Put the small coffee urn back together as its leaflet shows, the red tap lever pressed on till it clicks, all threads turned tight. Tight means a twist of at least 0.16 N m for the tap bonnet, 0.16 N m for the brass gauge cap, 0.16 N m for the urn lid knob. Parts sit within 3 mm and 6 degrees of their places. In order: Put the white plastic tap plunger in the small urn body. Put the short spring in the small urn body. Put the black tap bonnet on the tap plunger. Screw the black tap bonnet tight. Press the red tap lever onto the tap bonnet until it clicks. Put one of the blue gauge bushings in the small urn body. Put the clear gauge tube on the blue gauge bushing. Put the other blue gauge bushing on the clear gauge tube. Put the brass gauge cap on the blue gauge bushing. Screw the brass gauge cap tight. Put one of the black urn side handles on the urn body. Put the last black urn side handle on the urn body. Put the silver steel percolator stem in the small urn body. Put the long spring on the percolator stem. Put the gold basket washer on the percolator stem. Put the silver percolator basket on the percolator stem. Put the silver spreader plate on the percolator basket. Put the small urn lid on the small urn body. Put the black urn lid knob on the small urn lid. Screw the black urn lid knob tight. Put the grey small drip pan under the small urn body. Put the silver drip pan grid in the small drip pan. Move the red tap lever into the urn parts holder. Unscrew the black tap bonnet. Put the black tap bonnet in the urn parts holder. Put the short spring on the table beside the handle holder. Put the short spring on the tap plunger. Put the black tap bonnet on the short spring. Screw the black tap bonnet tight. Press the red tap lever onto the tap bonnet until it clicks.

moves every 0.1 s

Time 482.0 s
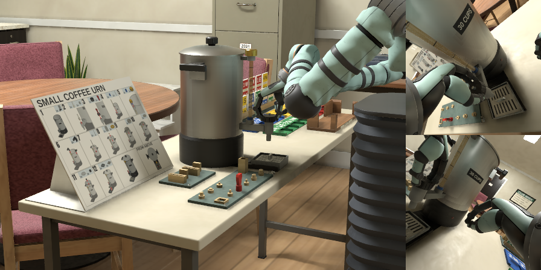C514 R562603741448584486416452526000t512540603i521540601m502541603e668568777 L550598709501600500599499490029t514481604i521439605m505439605e563572634

hold
L500499498t499489498i499505500m501504499
hold
Lt499487497i498506499m500505498
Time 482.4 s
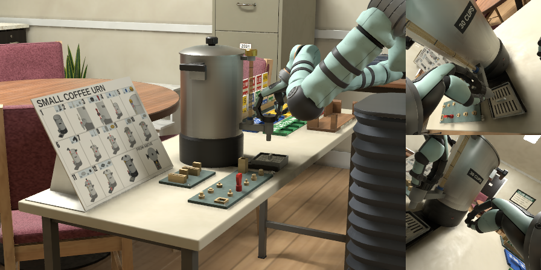C514 R561603741448584486416452526000t512540603i521540601m502541603e668568777 L550598709500600500600500492030t513481604i521439605m506438605e564573635

L500497499t500489498m500505499
L500496498
L500496498i499505499
Lt500488497
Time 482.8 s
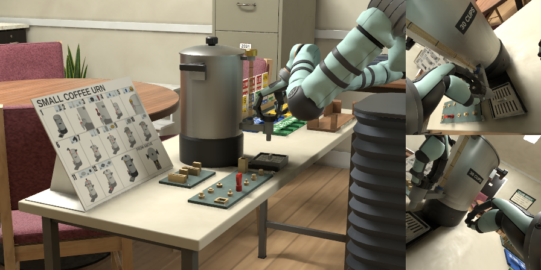C514 R561603741448584486416452526000t512540603i521540601m502541603e668568777 L549597709500600500600500492030t513482605i520439605m505439605e564573635

Lt500486497i499506499m500505498
Lt500485496i499507499m500506498
L501497499t500483496m500507498
L500489499i499508498e500499502
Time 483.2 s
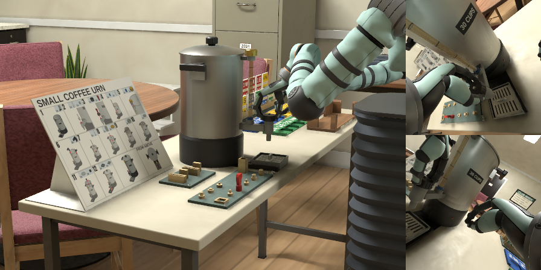C514 R561603741448584486416452526000t512540603i521540601m502541603e668568777 L550597709500600500600500492030t513481604i520439605m505439605e564573635

L500481498t500486496i499507498m500506498e502499504
L498479496500501500500t501489498i499506499m500505499e501500502
L492482491500503500500m500505498
L482494480500507500500
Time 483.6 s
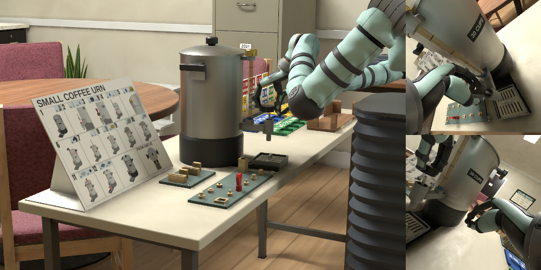C514 R562603741448584486416452526000t512540603i521540601m502541603e668568777 L548589707500600500599500490030t513481604i520439605m505438605e564572635

L474506470500509500500t501488497
L474512468500508500500
L479516471500507499500t501486497i499507499m500506499
L483519474500506499500t501488498i499506499
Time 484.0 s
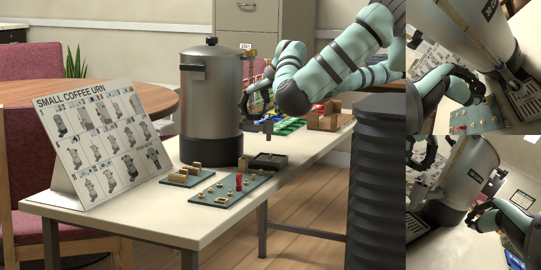C514 R561603741448584486416452526000t512540603i521540601m502541603e668568777 L537595695500600500597500477030t513481604i520439605m505438605e554566616

L485520476501505500500
L486521477501505500500t501490498
L486523476500504500500m500505498e499490471
L487523476500504500500t501488497m500506498
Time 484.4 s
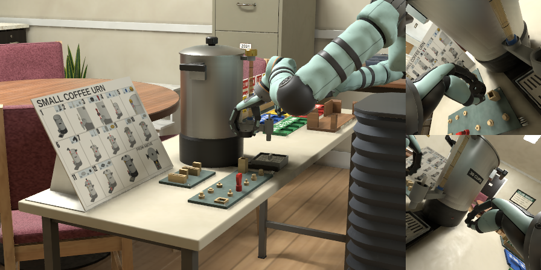C514 R561603741448584486416452526000t512540603i521540601m502541603e668568777 L530605684500600500596500470030t513481605i520439606m505438605e553562602

L488523477500504500500
L488524477500504500500t500489498m500505499
L488523477501504500500
L488523477501504500500t500488497
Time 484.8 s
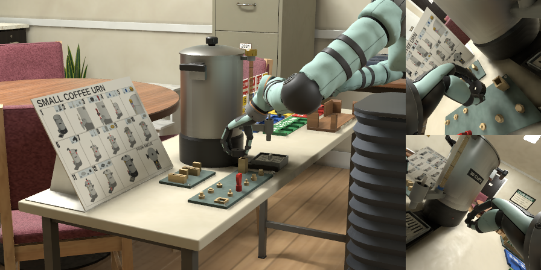C514 R561603741448584486416452526000t512540603i521540601m502541603e668568777 L524616674501600500593499464030t513481605i520439606m505438605e555559592

L489523479500503500500t501489497
L492522484500502500500t501488497i499507498m500506498
L495520491
L499515496500501501500t501489498i499506499
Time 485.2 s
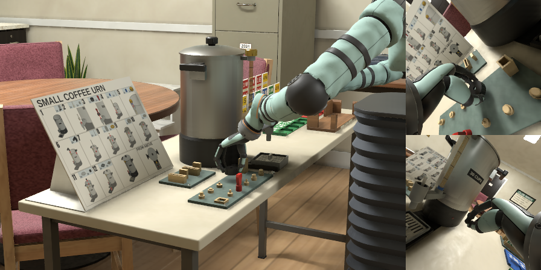C514 R561603741448584486416452526000t512540603i521540601m502541603e668568777 L520627667501600500592499461030t513481604i520439605m505438605e557560589

Rm499502500 L501509499m501505499e500502502
L501504500
Rm499502501 L501500500
hold
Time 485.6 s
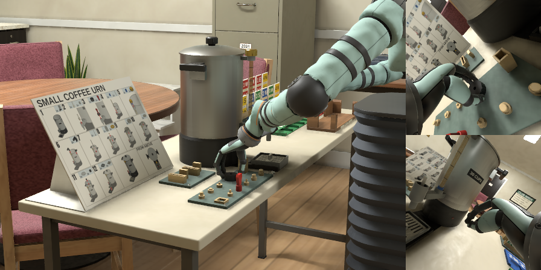C514 R561603741448584486416452526000t512540603i521540601m502541602e668568777 L520630667500600500592500460030t513481604i520439605m506438605e557560589

hold
hold
Ri499499500
hold
L501499501
hold
Rt500496501
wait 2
Lt501495499i499503499m500503499
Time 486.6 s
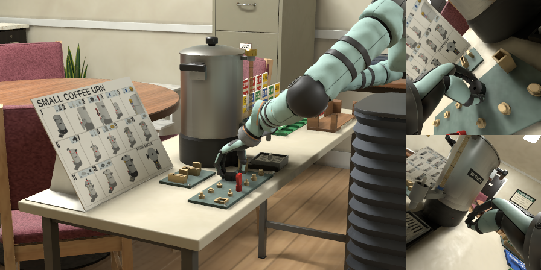C514 R561603741448584486416452526000t511539603i521539602m502542603e668568777 L520630668500600500592500460030t513481604i520439605m506438605e557560589

Lt500499500i500501500m500501500
Lt500501500i500499500m500499500
Rm499500500 Lt500501500i500498500m500498500
Ri501500500 Lt500502500i500497500m500497500
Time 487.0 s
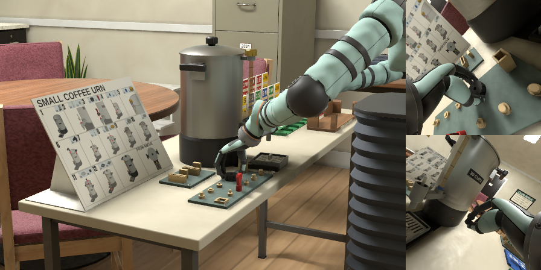C514 R561603741448584486416452526000t511539603i520539602m502542603e668568777 L520630668500600500592500460033t513483605i520437605m506437606e557560589

Lt500503500i500497500m500497500
Lt500507500i500494500m500494500
Li500496500m500496500
hold
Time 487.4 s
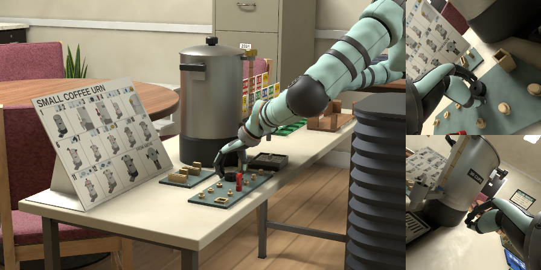C514 R561603741448584486416452526000t511539603i521539602m502542603e668568777 L520630668500600500592500460044t513488605i520432605m506431606e557560589

hold
L500494499
Rm499500500 L501486499
Rm500499500 L501481500
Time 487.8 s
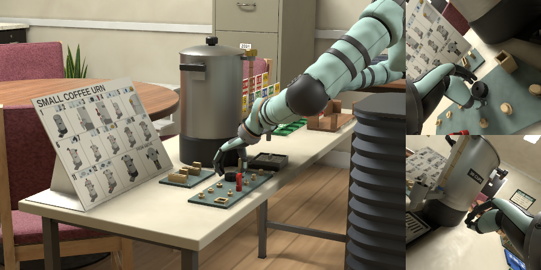C514 R561603741448584486416452526000t511539603i521539602m502542603e668568777 L520627667500600500592500460046t513490605i520432605m506431606e557559588

L500481500
L501485500
Ri499500500
hold
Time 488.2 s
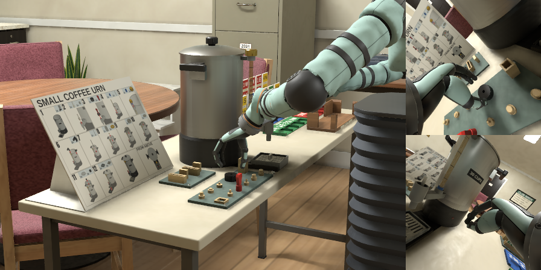C514 R561603741448584486416452526000t511538603i521539602m502541603e668568777 L520622667500600500592500460046t513490605i520432605m506431606e556557587

hold
Li500499500m500501500
Lt500505501i498494501m499510496
Lt500512500i496486500m498525482
Lt500517499i495483499m499530466
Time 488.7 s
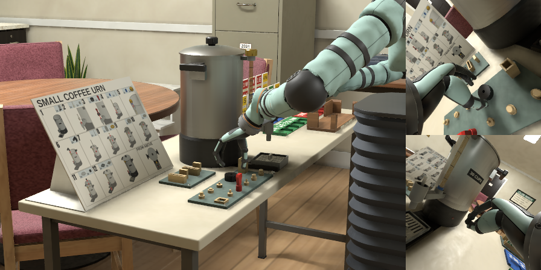C514 R561603741448584486416452526000t511538603i520539602m502541603e668568777 L520622667500600500592500460048t513495605i519425606m504443600e556557587

Lt500516498i495486498m501521464
Ri501500500 Li496492498m501509478
hold
Lm500500495
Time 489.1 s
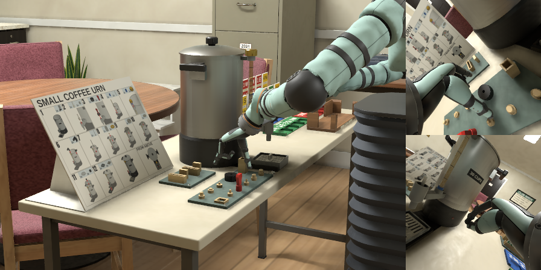C514 R561603741448584486416452526000t511538603i521539602m502541603e668568777 L520622667500600500592500460060t513510603i513411604m505464566e556557587

hold
Rt499497501 L506497500t500495501i500505501
L516495500500502500500t500489501i500511501
L525494501500503500500t500487501i500512501
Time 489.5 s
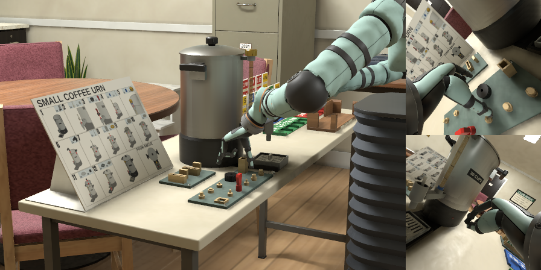C514 R561603741448584486416452526000t511538603i521539602m502541603e668568777 L523621667500600500591500459053t513506604i513416605m505463562e557558586

Ri499500500 L530494501500503500500t500487500i500513500
L531494502500503500500t500488500i500513500e505503496
L531495502500503499500t500487500i500513500
L529496506t500487500i500512500
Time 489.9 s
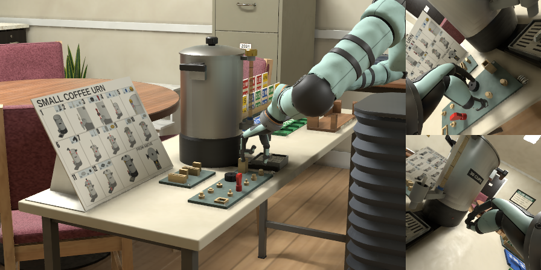C514 R561603741448584486416452526000t511537604i521539602m502541603e668568777 L536619668500600500589500455030t513490604i513433605m505463562e560559584

L526497510500502500500t500495500i500504500
L522499514t500502500
L518501517500501500500t500499500i500502500
L515502519t500497500
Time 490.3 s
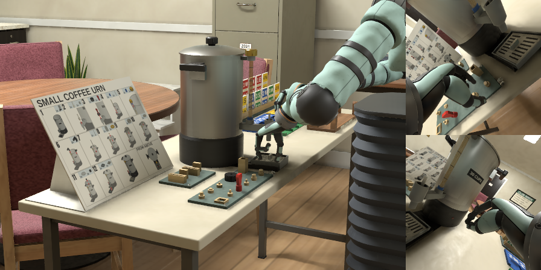C514 R561603741448584486416452526000t511537604i521540602m502541603e668568777 L546619674500600500588500453023t513486605i513437605m505463562e563566589

L511504520t500495500e501511519
L507507518t500495499i500504499
L504509515t501490498i501510498m500500498
L502507509t500498500i500501500m501500500
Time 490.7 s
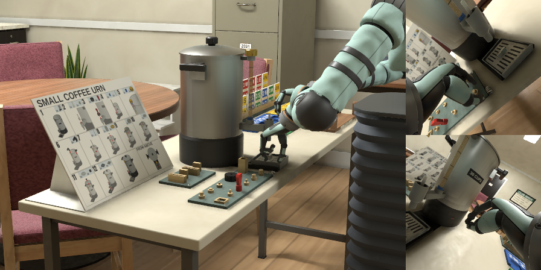C514 R561603741448584486416452526000t511537604i521540602m502541603e668568777 L549623682500600500588500453014t513479604i513443604m505463562e564570597

L501503503t500494499i500505499m500500499
Lt499504501i499495501m500500501
hold
Rm501500500
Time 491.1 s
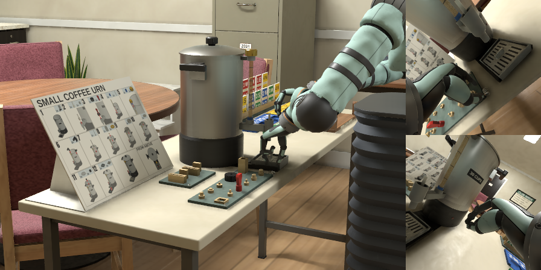C514 R561603741448584486416452526000t511537604i521540602m502541603e668568777 L550624683500600500588500453013t513479604i513442605m505464562e564571598

Rt499499501 L500503500t500501500i500499500
L501512502
L502517502
Rt499498500m500499499 L501517500
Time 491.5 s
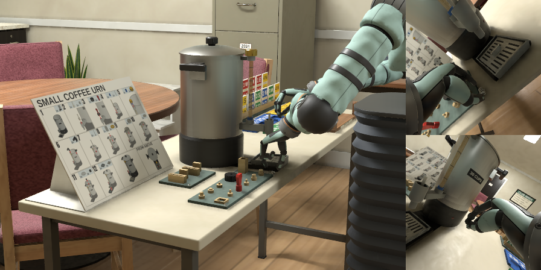C514 R561603741448584486416452526000t511537604i521540602m503541603e668568777 L550629684500600500588500453015t513480604i513441605m505464562e565572599

L501512499
hold
hold
L500499500t500498500i500501500
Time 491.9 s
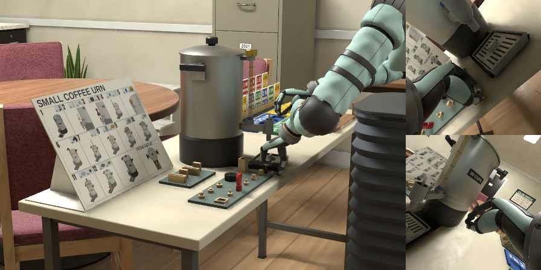C514 R561603741448584486416452526000t511537604i521540602m502541603e668568777 L550632684500600500588500453015t513480604i513441605m505464562e566573599

L500499500t500496500i500503500
Lt500496500
Lt500496500i500503500
Lt500497500i500503500
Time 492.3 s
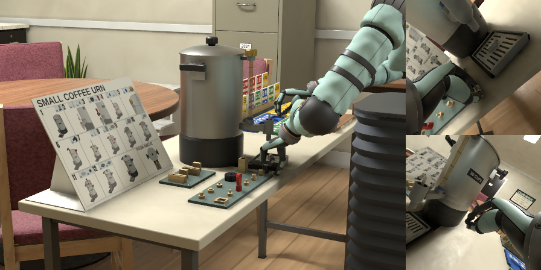C514 R561603741448584486416452526000t511537604i521540602m502541603e668568777 L550632684500600500588500453009t513475604i513444605m505464562e566573599

Lt500497500i500503500
Lt500497500i500503500
Rm499500500 Lt500497500i500503500
Lt500497500i500503500
Lt500499500i500501500
